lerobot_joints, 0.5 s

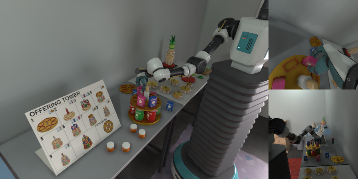R joints 46 -6 49 -40 -97 92, 587 -282 166, 0 3 -100, -4 -100 -3, 37, tips 15 21 124, 24 73 126, 6 73 125, -10 41 64, -22 40 57. Torso joints 446. Base. Camera 1135 524 721, -45 -74 -50, -87 49 6
{"j1.pos": 45.8, "j2.pos": -5.9, "j3.pos": 49.1, "j4.pos": -40.2, "j5.pos": -97.4, "j6.pos": 92.4, "grip.pos": 38, "thumb_x.pos": 15.2, "thumb_y.pos": 20.7, "thumb_z.pos": 124.4, "index_x.pos": 23.7, "index_y.pos": 72.6, "index_z.pos": 125.6, "middle_x.pos": 6.2, "middle_y.pos": 72.7, "middle_z.pos": 125.3, "ring_x.pos": -9.8, "ring_y.pos": 40.6, "ring_z.pos": 64.0, "little_x.pos": -21.6, "little_y.pos": 40.0, "little_z.pos": 56.9, "t1.pos": 446.3, "forward.pos": 0.0, "left.pos": 0.0, "turn_left.pos": 0.0}

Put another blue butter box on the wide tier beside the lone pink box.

{"j1.pos": 43.7, "j2.pos": -5.0, "j3.pos": 60.5, "j4.pos": -39.9, "j5.pos": -99.5, "j6.pos": 79.5, "grip.pos": 38, "thumb_x.pos": 15.3, "thumb_y.pos": 20.8, "thumb_z.pos": 124.4, "index_x.pos": 23.7, "index_y.pos": 72.7, "index_z.pos": 125.6, "middle_x.pos": 6.2, "middle_y.pos": 72.8, "middle_z.pos": 125.3, "ring_x.pos": -9.8, "ring_y.pos": 40.6, "ring_z.pos": 66.0, "little_x.pos": -21.7, "little_y.pos": 39.7, "little_z.pos": 59.0, "t1.pos": 446.4, "forward.pos": 0.2, "left.pos": 0.1, "turn_left.pos": 0.0}
